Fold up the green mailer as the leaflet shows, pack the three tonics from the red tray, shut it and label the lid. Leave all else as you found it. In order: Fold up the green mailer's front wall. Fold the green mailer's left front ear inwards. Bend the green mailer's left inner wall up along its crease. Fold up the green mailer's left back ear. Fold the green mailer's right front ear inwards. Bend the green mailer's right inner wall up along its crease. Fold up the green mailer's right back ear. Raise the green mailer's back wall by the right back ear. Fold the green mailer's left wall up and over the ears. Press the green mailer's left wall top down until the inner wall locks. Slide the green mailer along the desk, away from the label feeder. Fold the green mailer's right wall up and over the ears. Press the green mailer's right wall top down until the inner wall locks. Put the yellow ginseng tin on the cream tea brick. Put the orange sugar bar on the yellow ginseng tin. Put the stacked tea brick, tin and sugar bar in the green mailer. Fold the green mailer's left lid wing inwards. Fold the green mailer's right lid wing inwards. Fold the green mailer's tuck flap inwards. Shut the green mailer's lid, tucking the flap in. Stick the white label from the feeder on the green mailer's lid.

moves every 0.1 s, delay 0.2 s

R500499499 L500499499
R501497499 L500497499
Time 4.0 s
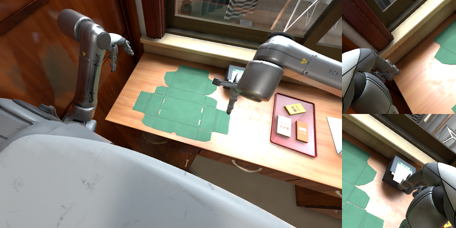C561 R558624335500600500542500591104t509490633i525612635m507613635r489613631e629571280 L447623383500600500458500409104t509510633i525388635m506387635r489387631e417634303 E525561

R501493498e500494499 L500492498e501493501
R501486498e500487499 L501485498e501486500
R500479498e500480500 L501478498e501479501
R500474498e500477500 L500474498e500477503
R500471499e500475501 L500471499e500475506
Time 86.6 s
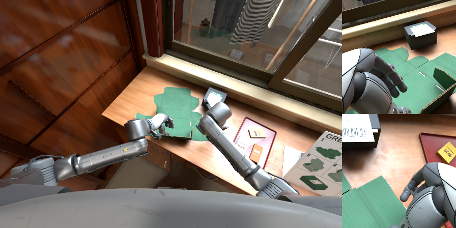C559 R555693343463593497588536531027t515521622i517581623m506547580r489543572e589645256 L501685339532594493453510412032t514474634i525426636m507426635r489425631e396628282 E502558

R512513497 L525496511509536515500t499509500i500491500m500491500r500491500
R512514497 L528497512508532513500t499505500
R511513498 L533499514507526511500t500501500e547458556
R507508498 L542502517504516506500e554474541
L548506519e557492524
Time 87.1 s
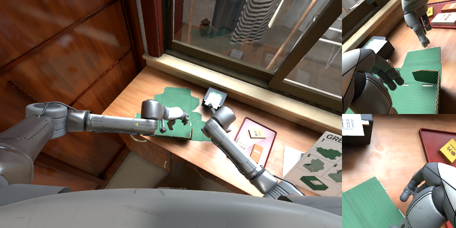C559 R561701342463593497588536531027t515521622i517581623m506547580r489543572e592644253 L515685346502600499408502462059t512488634i525412636m507412635r489412631e410605316 E502558

L538517514e547507508
L522527508
L508536502
L501539499
L499530499
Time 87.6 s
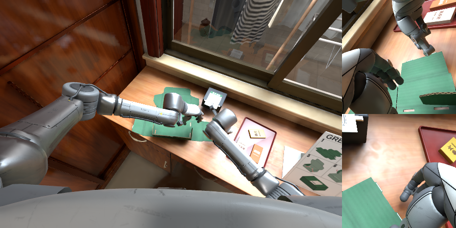C559 R562702341463593497588536531027t515521622i517581623m506547580r489543572e592644253 L530696353500600499406500467059t512487634i525412636m507412635r489411631e431607321 E502558

L499518499
L499512499
L499510499
L498508499m500499500
hold
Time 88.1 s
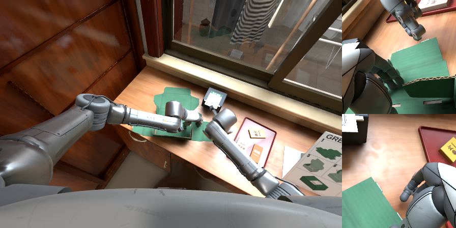C559 R562702341463593497588536531027t515521622i517581623m506547580r489543572e592644253 L531705353500600500406500467059t512488634i525412636m507412635r489411631e435613318 E502558

Lt500498500
hold
Lm500498501
Lt500497500i500499500
R499499500
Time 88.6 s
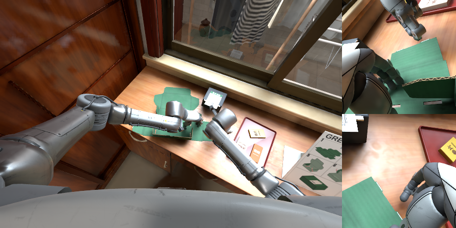C559 R562702342463593497588536531027t515521622i517581623m506547580r489543572e593644254 L531705353500600500406500467059t512488634i525412635m507412635r489411631e435613318 E502558

hold
R499499500 Lt501496500
Lm500497501
hold
Li500499500
R498504500
R496512500500501500500 Lt501495500
R493514500500502500500
R492508501 Lm499497501
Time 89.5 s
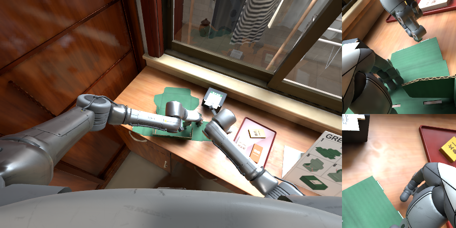C559 R561704342463593497588536530027t515521622i517581623m506547580r489543572e591644254 L531705353500600500406500467060t512488634i525412635m507412635r489411631e435613318 E502558

R491502501 Li501499500
R490500501
R492499500 Lt501495501
R495497500i500498500
R496495501i501495500 Lt501494501i500499501
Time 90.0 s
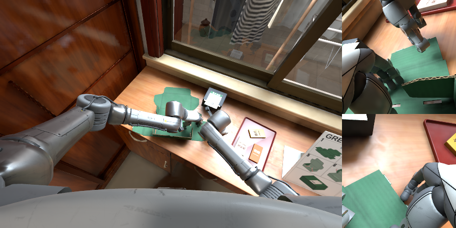C559 R557706343464593498589535529029t515521622i516584624m506547580r489543572e588645255 L531705354500600500406500467060t512488634i525411635m506412635r489411631e435613318 E502558

R497491501i501493499
R495487501i501492499 Lm500496501
R493486501500499501500i501491499e502499504
R490484501500499502500i502490498 Lt501494500
R487483502500499503500i502488498 Li499499500
